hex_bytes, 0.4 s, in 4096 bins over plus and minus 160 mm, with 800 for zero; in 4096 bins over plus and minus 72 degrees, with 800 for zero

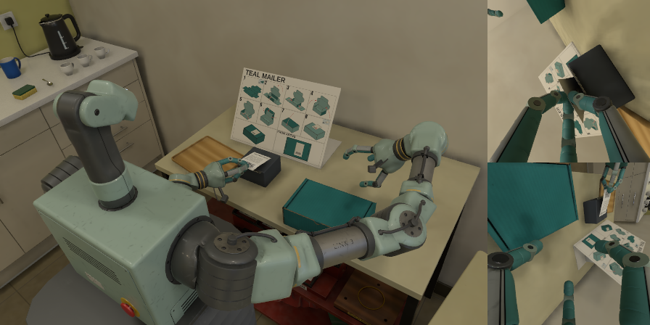R 267 757 867, -51 71 49, -1 -58 82, 90, tips 0 -53 147, 46 27 146, -46 27 146. L -89 849 1019, 87 14 48, -13 99 -6, 0, tips 0 7 146, 6 -4 146, -6 -4 146. Base. Camera 951, -7 63 77, 99 11 0

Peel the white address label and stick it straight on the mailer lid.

8057FF7FD8008008005DE8008008008008008008008008008A35707F47738077CDFB6800800800800800800800800800800800800
